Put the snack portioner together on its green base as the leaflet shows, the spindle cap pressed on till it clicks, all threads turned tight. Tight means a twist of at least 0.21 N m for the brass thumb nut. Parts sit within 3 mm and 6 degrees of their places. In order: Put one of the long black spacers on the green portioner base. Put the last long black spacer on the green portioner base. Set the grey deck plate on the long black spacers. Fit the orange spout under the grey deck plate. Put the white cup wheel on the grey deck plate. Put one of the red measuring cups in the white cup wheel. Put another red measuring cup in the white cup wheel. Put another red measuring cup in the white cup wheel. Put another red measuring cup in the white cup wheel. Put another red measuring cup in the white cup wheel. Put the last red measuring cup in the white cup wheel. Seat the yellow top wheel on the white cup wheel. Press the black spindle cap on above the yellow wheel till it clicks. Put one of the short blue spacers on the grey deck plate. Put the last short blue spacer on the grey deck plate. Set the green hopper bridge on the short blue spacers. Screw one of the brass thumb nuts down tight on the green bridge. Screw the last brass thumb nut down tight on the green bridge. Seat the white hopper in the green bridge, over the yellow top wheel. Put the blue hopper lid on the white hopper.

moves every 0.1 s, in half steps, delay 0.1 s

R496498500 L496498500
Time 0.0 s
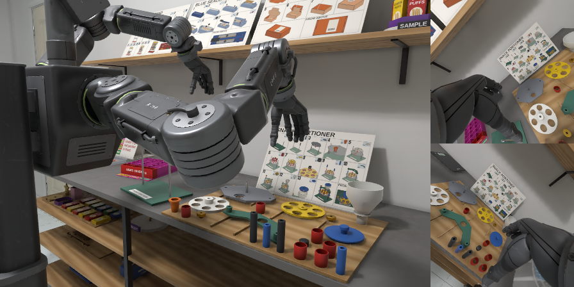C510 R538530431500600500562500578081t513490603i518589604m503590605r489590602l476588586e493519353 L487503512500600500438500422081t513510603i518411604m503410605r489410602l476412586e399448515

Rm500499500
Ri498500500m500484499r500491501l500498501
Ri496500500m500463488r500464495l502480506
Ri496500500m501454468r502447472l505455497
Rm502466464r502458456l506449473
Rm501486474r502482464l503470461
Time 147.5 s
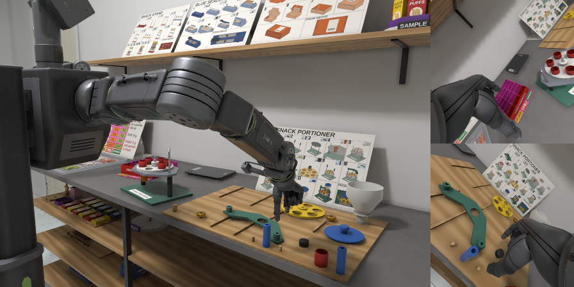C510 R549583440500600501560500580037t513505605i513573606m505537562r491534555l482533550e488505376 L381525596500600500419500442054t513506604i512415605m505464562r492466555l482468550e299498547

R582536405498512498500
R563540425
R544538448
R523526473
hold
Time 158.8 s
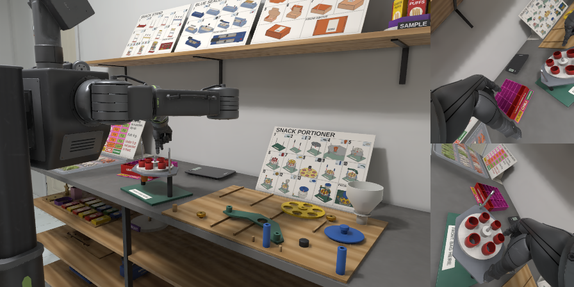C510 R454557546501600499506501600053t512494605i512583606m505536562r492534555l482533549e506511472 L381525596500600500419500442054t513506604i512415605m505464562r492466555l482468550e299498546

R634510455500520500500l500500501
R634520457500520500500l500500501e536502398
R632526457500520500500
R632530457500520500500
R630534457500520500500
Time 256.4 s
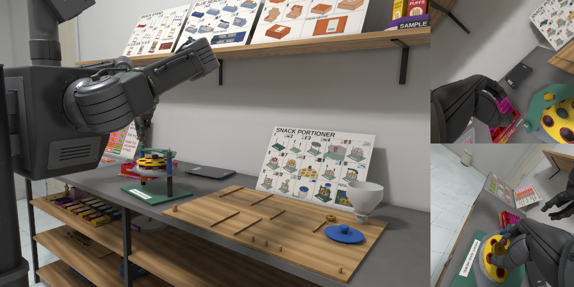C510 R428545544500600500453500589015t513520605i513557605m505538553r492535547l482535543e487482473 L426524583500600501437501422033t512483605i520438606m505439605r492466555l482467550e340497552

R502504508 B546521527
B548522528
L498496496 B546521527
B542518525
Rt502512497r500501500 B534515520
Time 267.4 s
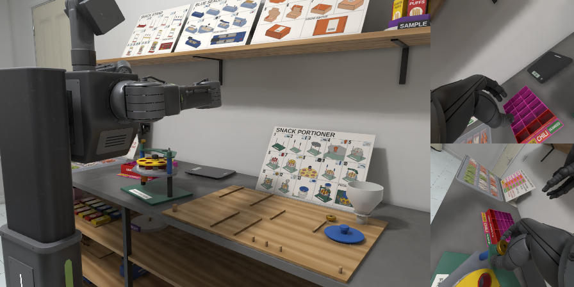C510 R420554580500600500473500596022t514518604i513567606m505537563r492534556l482533550e493506519 L413524621500600500448500415033t512483605i520438606m505439605r492466555l482467550e332497576

R540498496500494500500t499499500i499492499
R521498523500494500500i500491500
R494498554500492500500i501490500
R474498547500492500500i501495500
R471500515500494500500i500501500
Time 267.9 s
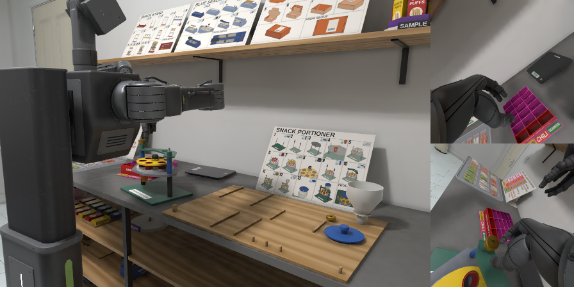C510 R423554587500600500468500595019t512517604i513558605m505537563r492534556l482533550e492507519 L414524621500600500448500415033t512483605i520438606m505439605r492466555l482467550e332497576

R482500491i500503500
Rt504504500
Rt507505500
hold
Rt506506500
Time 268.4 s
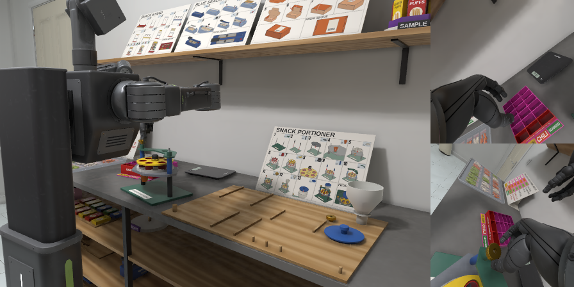C510 R421554586500600500466500594023t510513604i513561605m505537563r492534556l482533550e491507520 L414524621500600500448500415033t512483605i520438606m505439605r492466555l482467550e332497576

Rt507507500
R492498496500498500500t507508500
R482498491500496500500
R470498493500494500500t508509499
R460500500500494500500t509511499
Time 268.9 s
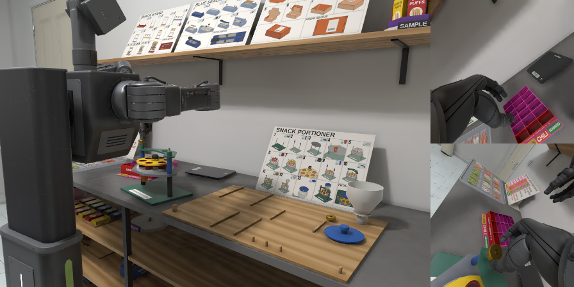C510 R419554585500600500464500593025t513511605i513561605m505537563r492534556l482533550e490507520 L414524621500600500448500415033t512483605i520438606m505439605r492466555l482467550e332497576

R471500485500494500500t507513498
R500500452500494500500t503513498
R526500439502492500500t499506499e549492472
R535498465502492500500t496496501
R532498497500492500500t495493501
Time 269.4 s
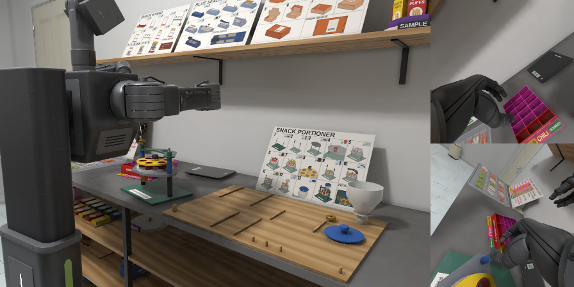C510 R419554578500600501459499591014t517523604i513563606m505537563r492534556l482533550e494507518 L414524621500600500448500415033t512483605i520438606m505439605r492466555l482467550e332497576

R529498515498494500500t496494501
R535500515498494500500
R544500502500494500500i499494499
R531500513500494500500i498492499
R500498542500494500500i499490499
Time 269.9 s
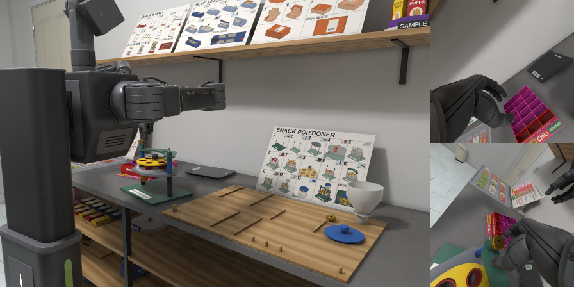C510 R425555582500600500454500589022t513517605i512566605m505537563r492534556l482533550e497507516 L414525622500600500448500415033t512483605i520438606m505439605r492466555l482467550e332497576

R472498549500494500500i500491499
R465498525500492500500i500499500
R470500493502492500500i500502501
R475498477502492500500i500503501
R469498479502494502500
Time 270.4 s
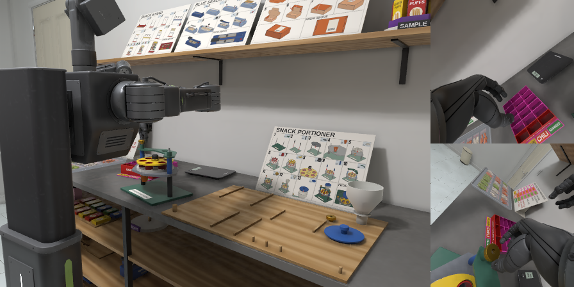C510 R420555586501600500450501586023t507513605i512561606m505537562r492534556l482533550e492508519 L414525621500600500448500415033t512483605i520438606m505439605r492466555l482467550e332497576

R459498488500494502500t507505500
R471498477500494500500t508507499
R504498450500492500500t508511499e529492483
R530498447500492500500t504510499
R539498472500492502500t499501500
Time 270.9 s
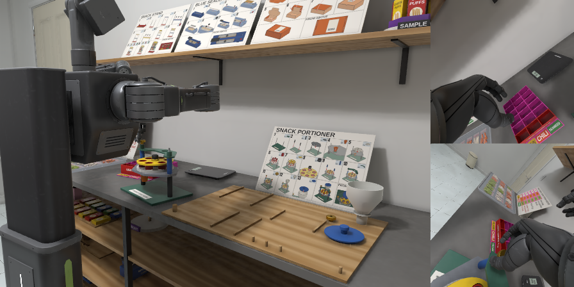C510 R418554579501600500445500583017t516520604i512561606m505537562r492534556l482533550e494508518 L413524621500600500448500415033t512483605i520438606m505439605r492466555l482467550e332497576

R532500503500494500500t497498501
R527500519500494500500
R533500519500494498500t498498500i499495499
R540500508500494500500i499493499
R527500517500494500500i500492499
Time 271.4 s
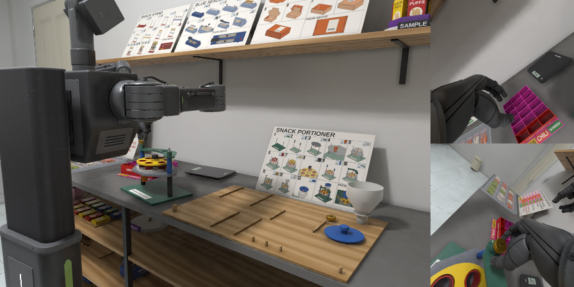C510 R424555582501600500441500581023t513517604i512567606m505537563r492534556l482533550e497509516 L413525622500600500448500415033t512483605i520438606m505439605r492466555l482467550e332497576

R492498542500494500500i501491498
R464498545500492500500i501492498
R461498520500492500500i500499500
R469500487502492500500i500502501
R479498471502494500500i500503501
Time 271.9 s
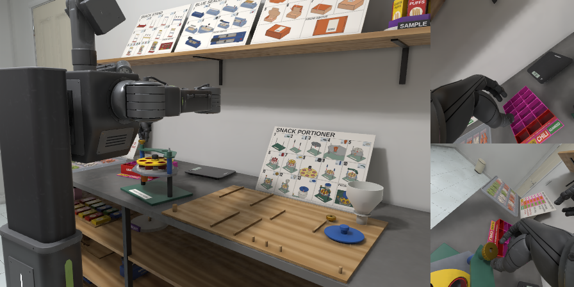C510 R420555587501600500437501577022t508514604i513560605m505537563r492534556l482533550e491510519 L413525621500600500448500415033t512483605i520438606m505439605r492466555l482467550e332497576

R473498473502494500500t506504500
R463498481500494500500t508505500e482496511
R475498475500492500500t509507500e498494500
R512498451500492500500t508510500e535494479
R538500450500492502500t504510499
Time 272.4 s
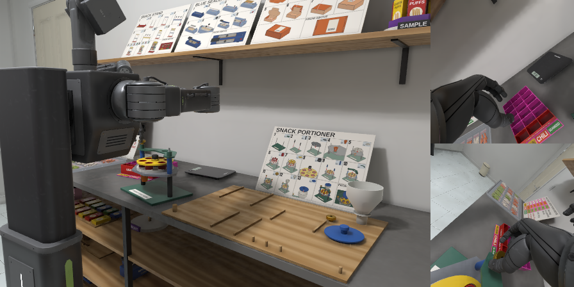C510 R416554581501600500432500574020t515517604i513561605m505537563r492534556l482533550e492509519 L413524621500600500448500415033t512483605i520438606m505439605r492466555l482467550e332497576

R541500476500494502500t499502500
R530498507500494502500t497498500
R523498523498494500500t496497500
R529500525500494498500
R539500516500494498500t499499500i498494499
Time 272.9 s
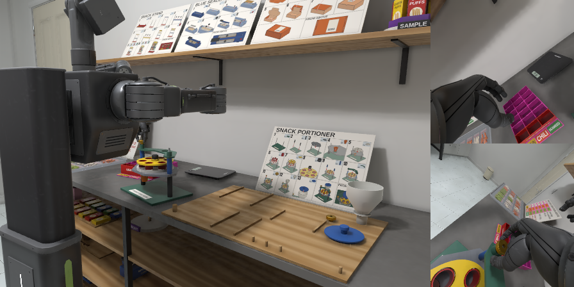C510 R422554581500600500429500570022t513517604i514567606m505537563r492534556l482533550e496510517 L413524621500600500448500415033t512483605i520438606m505439605r492466555l482467550e332497576

R523500521500494500500i499492499
R486498541500494500500i499490499
R457498538500492500500i500491499
R456498512500492500500i500499500
R471500483502492500500i500502500
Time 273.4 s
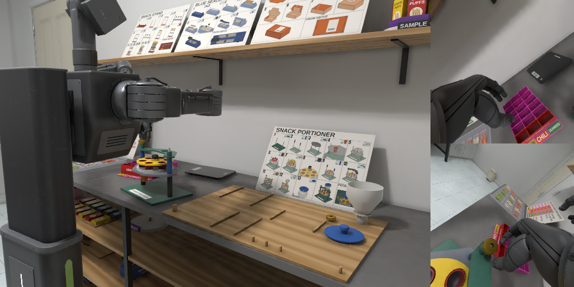C510 R420555588500600499425501566020t511515604i512558605m505537562r492534556l482533550e490512520 L414524621500600500448500415033t512483605i520438606m505439605r492466555l482467550e332497576

R483498469502494500500i500503501e508492496
R479498469502494500500t505505500
R467498475500494500500t507506500
R479498471500492500500t508507500
R518500455500492500500t508511500
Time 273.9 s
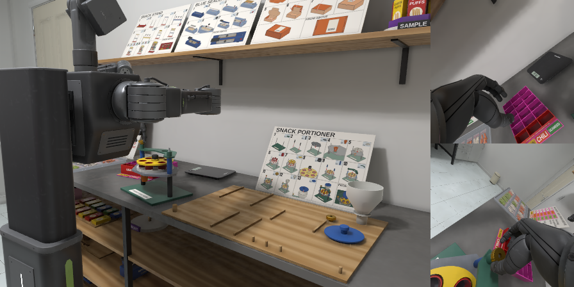C510 R416554582501600500422500562026t512511605i512562606m505537563r492534556l482533550e491511520 L414524621500600500448500415033t512483605i520438606m505439605r492466555l482467550e332497576

R546500460500494500500t505511500
R545500484500494502500t500502500
R528498511500492502500t497498500
R517500525500492500500t496496500
R523500527500494498500i500495499
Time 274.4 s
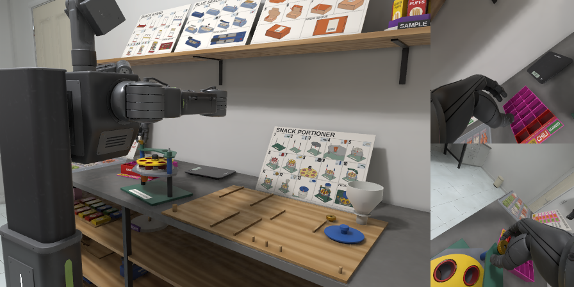C510 R422555580500600500418500557021t513518605i513567606m505537563r492534556l482533550e496512517 L413524621500600500448500415033t512483605i520438606m505439605r492466555l482467550e332497576

R535500521500494500500t499499500i499493499
R537498513500496500500i500492499
R526498503i500490499
Ri501489499
Ri501492499
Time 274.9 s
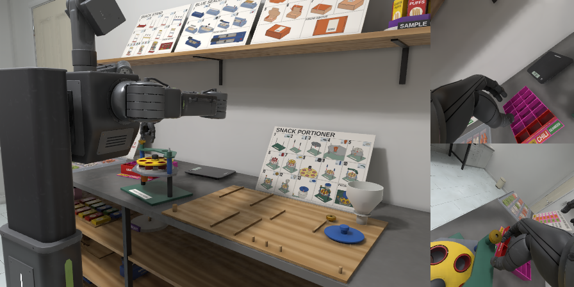C510 R427555584500600500417500555020t512517605i512562605m505537562r492534556l482533550e497514516 L414524621500600500448500415033t512483605i520438606m505439605r492466555l482467550e332497576

hold
hold
R467498517500496500500i501496499
R439498532500494500500i501497499e434500539
R439498518500492500500i501499500e441500534
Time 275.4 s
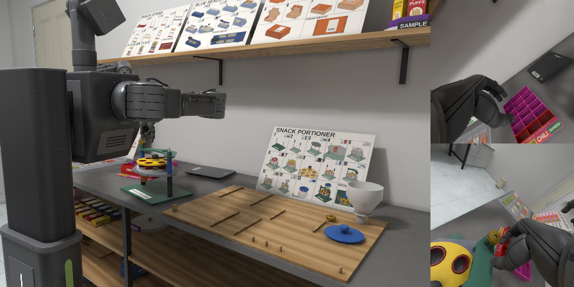C510 R423555586500600500416500554017t512517605i513557604m505537562r492534556l482533550e492514519 L414524621500600500448500415033t512483605i520438606m505439605r492466555l482467550e332497576

R464500491500492500500i500503501e480494511
R485500471502492500500i500504501e508500496
R489500464t504504500i499504501
R477498467500494500500t507505500
R471498469500492500500t508506500
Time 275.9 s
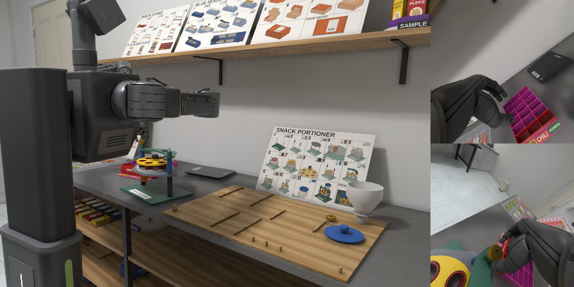C510 R418555583500600500413500550025t508511605i513561606m505537563r492534556l482533550e490513520 L414524621500600500448500415033t512483605i520438606m505439605r492466555l482467550e332497576

R503498464500492500500t508508500
R542498460500492500500t505511499
R553500478500494500500t501505499
R536500505498494502500t498499500
R515500523498492500500t497497500
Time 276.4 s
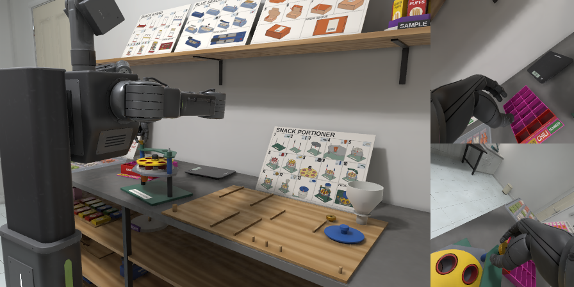C510 R422555579500600500410500544020t514519604i513566606m505537563r492534556l482533550e496514517 L414524621500600500448500415033t512483605i520438606m505439605r492466555l482467550e332497576

R511500532500492500500i500495499
R523500529500494500500
R527500525500494500500i499492498
R495498528500494500500e465494521
R453498530500494500500i500490499
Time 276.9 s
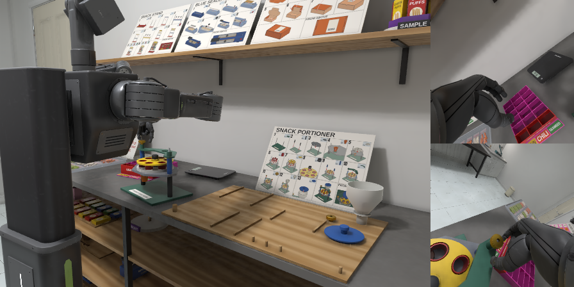C510 R425555585500600500408500539020t513517604i512563605m505537563r492534556l482533550e492516519 L414525621500600500448500415033t512483605i520438606m505439605r492466555l482467550e332497576

R446498510502494500500
R465498487502494498500i501500501
R489498468502494500500i500503501
R492498462500492500500
R482498463500492500500t506505500
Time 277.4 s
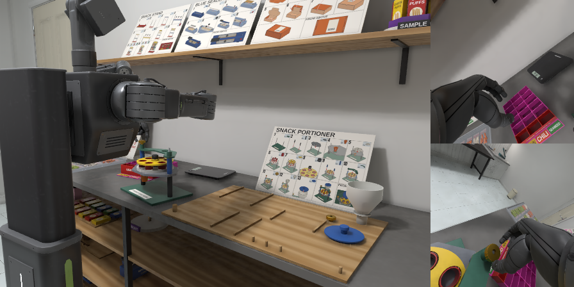C510 R418555584500600500406500534024t507512604i513561605m505537563r492534556l482533550e488515521 L414524621500600500448500415033t512483605i520438606m505439605r492466555l482467550e332498576

R477498465500492500500t508506501i500501500
R509498466500494500500t508509500
R549498468500494500500t506511500
R556500488500494500500
R534500509500492502500t498500500
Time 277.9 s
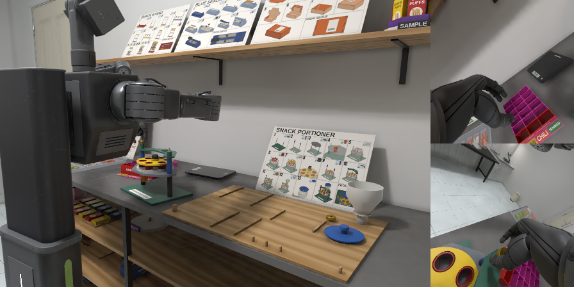C510 R422555579501600501405500530017t516520605i513562606m505537563r492534556l482533550e494516518 L413524621500600500448500415033t512483605i520438606m505439605r492466555l482467550e332498576

R511500526498492500500t497497500
R507500534500492500500
R517500533500494500500i499494499
R521500529500494500500i498492499e480494511
R487500525500494500500i499491499e463482520
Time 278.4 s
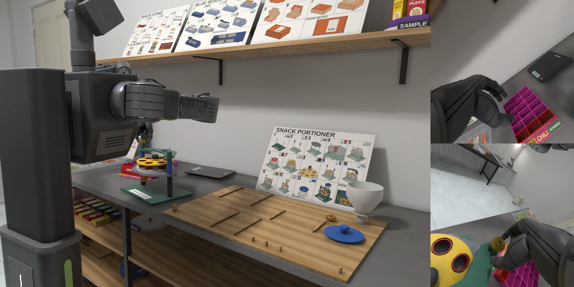C510 R424555585500600500403500524022t513517605i512567606m505537563r492534556l482533550e489517520 L413525622500600500448500415033t512483605i520438606m505439605r492466555l482467550e332498576

R447498520502494498500i500490499e441476528
R444498500502494500500e457478524
R469496481502494500500i501501500e492492504
R495498466502492500500i500503501e518496493
R498498460500492500500t503505500e520502491
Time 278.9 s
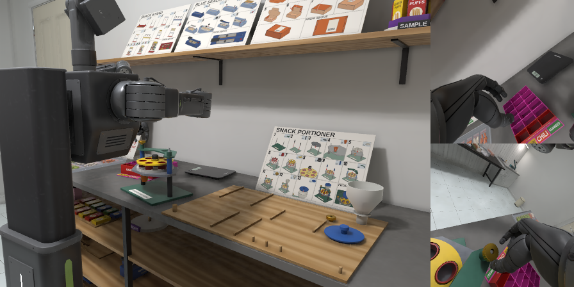C510 R418555585500600500402500519024t508512605i513560605m505537563r492534556l482533550e485513523 L414524621500600500448500415033t512483605i520438606m505439605r492466555l482467550e332497576

R488498460500492500500t506506500
R482498463500494500500t507507500
R515498469500494500500t507510499
R555498478500494500500t505512499
R556500496498492500500
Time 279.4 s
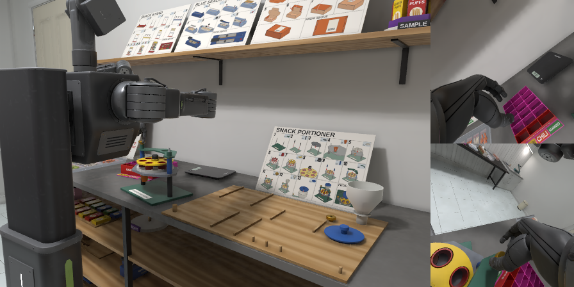C510 R420555579501600501401501514018t515519604i512561606m505537563r492534556l482533550e490514520 L413524621500600500448500415033t512483605i520438606m505439605r492466555l482467550e332498576

R531500513498492502500t498499500
R505500528500492500500t497497500
R501500534500494500500i500496499
R511500536500494500500t499498500e469488515
R515500533500494500500i499492498e471480513
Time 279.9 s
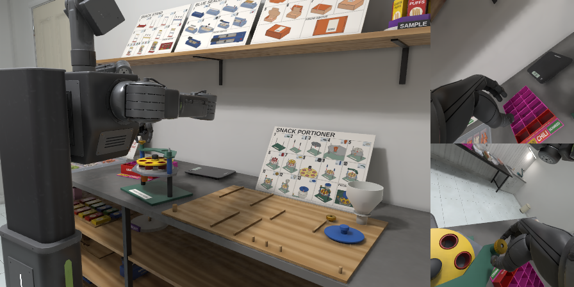C510 R423555584500600500400500508022t513518604i513567606m505537563r492534556l482533550e486515522 L413524621500600500448500415033t512483605i520438606m505439605r492466555l482467550e332498576

R483498523502494500500e459468520
R444498510502494498500i501491499e443472524
R446496490502492498500e463480516
R473498477i500501501
R501498466502494500500i500503501
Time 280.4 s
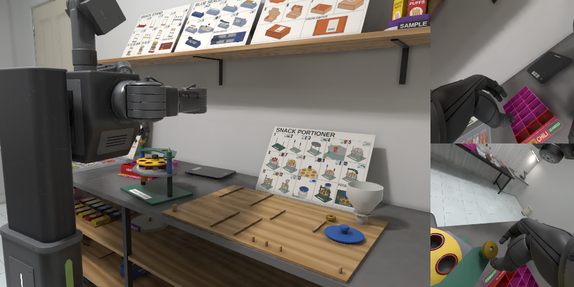C510 R417555586501600500400501503022t510513604i513559605m505537562r492534556l482533550e480510525 L413524621500600500448500415033t512483605i520438606m505439605r492466555l482467550e332498576

R504498462500494502500
R494498458500492502500t506506500i500501500
R488498460498492500500
R521498469500492500500t509509500
R557498486500492500500t506512500
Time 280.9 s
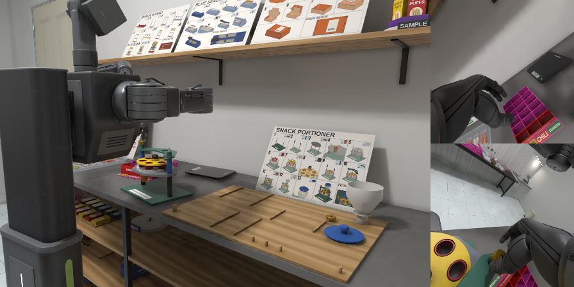C510 R418555579500600501400500498023t514514605i513561605m505537563r492534556l482533550e485510523 L414524621500600500448500415033t512483605i520438606m505439605r492466555l482467550e332497576

R556500506500494500500t502507500
R527500517498494500500t498500500
R499500516t497497500
R494498510500498500500
R498500506i498495500
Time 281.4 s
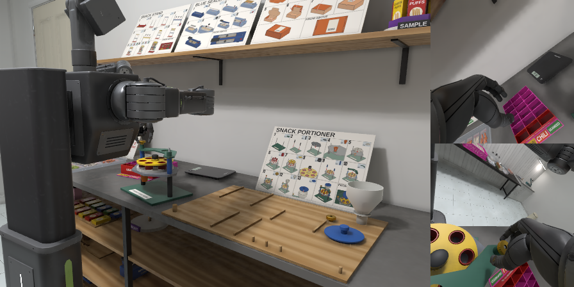C510 R423555581500600500400500493021t513518605i514565606m505537563r492534556l482533550e485511523 L413524621500600500448500415033t512483605i520438606m505439605r492466555l482467550e332498576

Ri498495499
Ri498494499
hold
R502500508500500500500i499492499
R501498518500498500500
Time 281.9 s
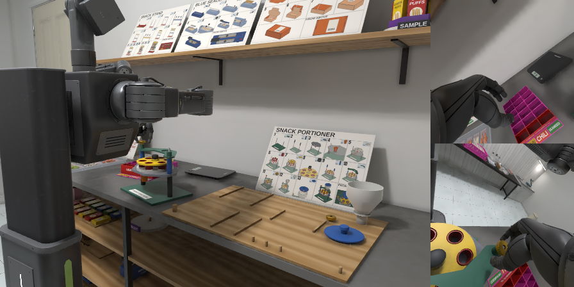C510 R423555582500600500400500493021t513517605i512566606m505537563r492534556l482533550e485512523 L413524621500600500448500415033t512483605i520438606m505439605r492466555l482467550e332498576

R507500528500496500500i499491499e467490513
R515500531502494500500i500490499e463484518
R499500526502494498500i500489498e455484518
R456498510502494498500i501487498e445490518
R440496490502494498500e457494514
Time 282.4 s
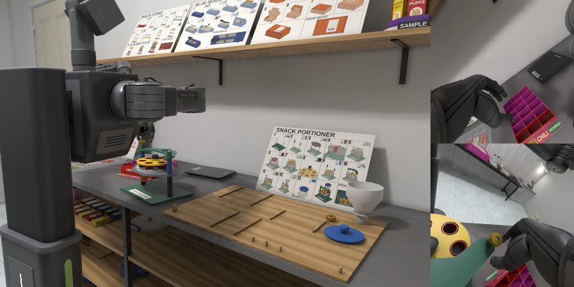C510 R422555587500600500401500489018t513517605i512558604m505537562r492534556l482533550e477510526 L414525621500600500448500415033t512483605i520438606m505439605r492466555l482467550e332497576

R461496476502494500500i500498500e488496504
R495498468500492500500i500505501
R511500464500492500500i500506501
R506498460500492500500i500505501
R494498456500494500500t506506500
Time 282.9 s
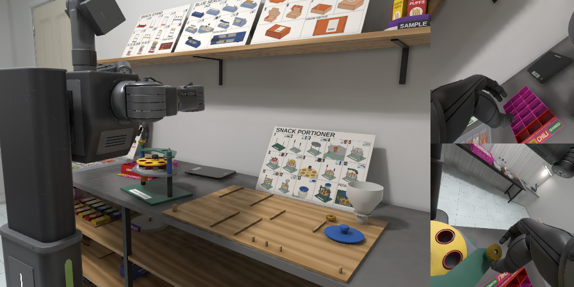C510 R418555582501600501401501483025t508512605i513560605m505537563r492534556l482533550e479509525 L414525622500600500448500415033t512483605i520438606m505439605r492466555l482467550e332497576

R495496472500494502500t507508499
R510498504500492502500t506511499
R521498523t503511499
R519500523t500508499
Rt496506499
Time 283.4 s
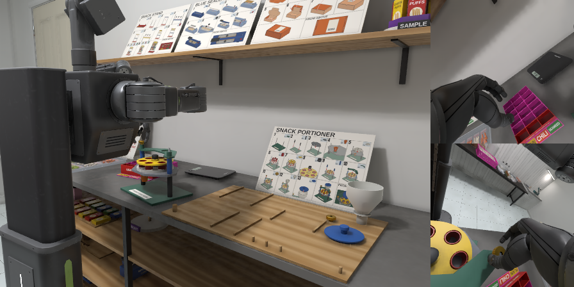C510 R420555582500600501402500479018t518519604i513561605m505537563r492534556l482533550e479510525 L413524621500600500448500415033t512483605i520438606m505439605r492466555l482467550e332497576

Rt496504499
Rt495503500
R500498496t495502500
Rt497500500i500497500
Rt499499500i500495500
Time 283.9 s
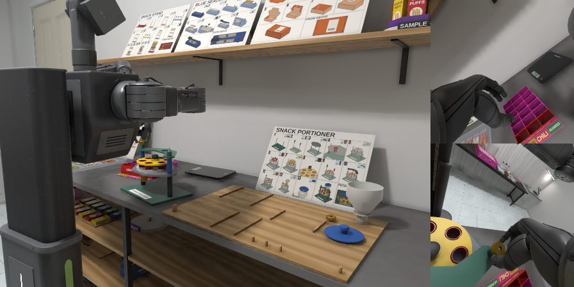C510 R421555583500600501402500479017t513519604i513561605m505537563r492534556l482533550e478510525 L414524621500600500448500415033t512483605i520438606m505439605r492466555l482467550e332497576

R500502498t500498500i500495500
Ri500494500
Rt501516496i502485495m500500499r500500499l500500499
Rt503532489i505471487m500500497r500500497l501500498
Rt505541480i508462477
Rm500500497l501500498
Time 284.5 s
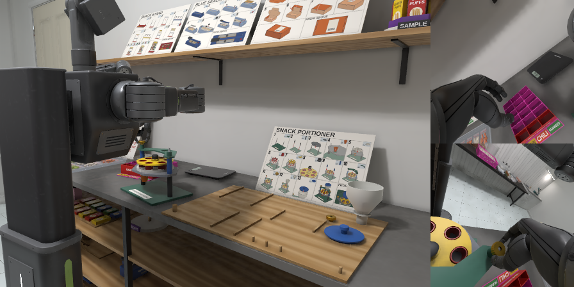C510 R420556583500600501402500479013t512520604i513556605m505537561r492534554l482533549e478510525 L414524621500600500448500415033t512483605i520438606m505439605r492466555l482467550e332497576

R502498496500502500500t506540480i508462477m500500497r500500498l501500498
R502498496500514500500r500500498
R502498496500528500500m500500497r500500498l500500498
R502498496500538500500e533486487 Le504500502
R502498496500542500500t507540479m500500498r500500498l500500498
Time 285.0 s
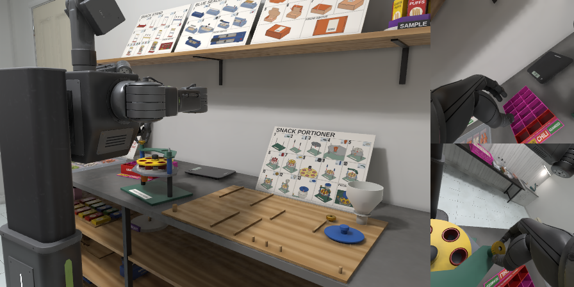C510 R420556583500600500400500491013t511522604i513556605m506537556r492534551l483533546e482509524 L414524621500600500448500415033t512483605i520438606m505439605r492466555l482467550e332497576

R502498496500544500500m500500498r500500498
R500498496500544500500
R500498496500546500500
R500498496500544500500m500501498r499501499l500501499
R502498498500544500500e518466487
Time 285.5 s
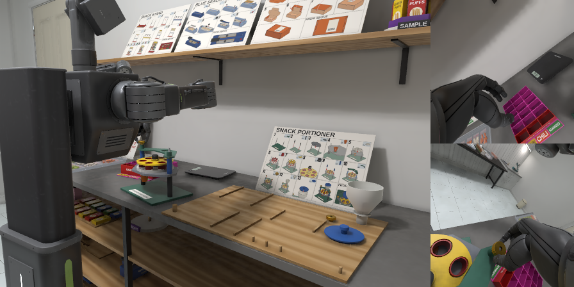C510 R420556583500600500403500524013t509522604i513556605m506538554r492534549l482533544e488505521 L414524621500600500448500415033t512483605i520438606m505439605r492466555l482467550e332497576

R502498498500544500500
R502498498500544500500
R502498498500544500500t512539479r500501499l500501499
R502498498500544500500
R502498498502544500500
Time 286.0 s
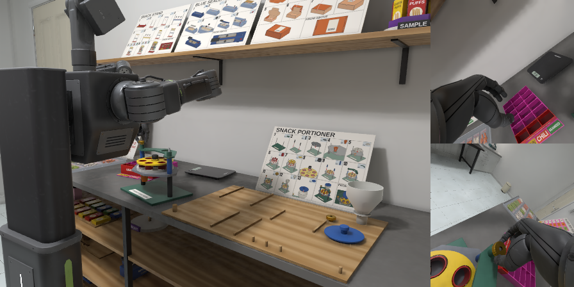C510 R420556583500600500415500553013t509522604i514556605m506538552r491535547l482535543e490496519 L414524621500600500448500415033t512483605i520438606m505439605r492466555l482467550e332497576

R502498496502534500500
R502498496500526500500
R502498496500518500500
R502498498500498500500t513539479r500501499
hold
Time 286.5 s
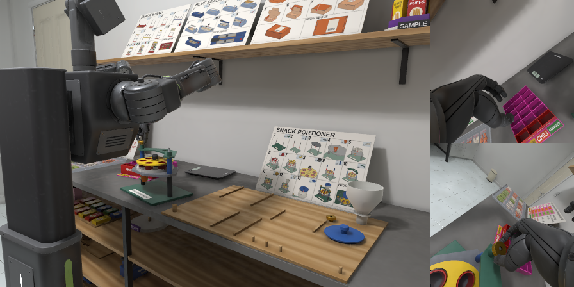C510 R420556583500600500426500567013t508522604i514556605m506538552r492536547l482535543e489489518 L414524621500600500448500415033t512483605i520438606m505439605r492466555l482467550e332497576

hold
hold
R500498496
hold
R500498496500508500500t513540478i508461477
R500498496500516500500
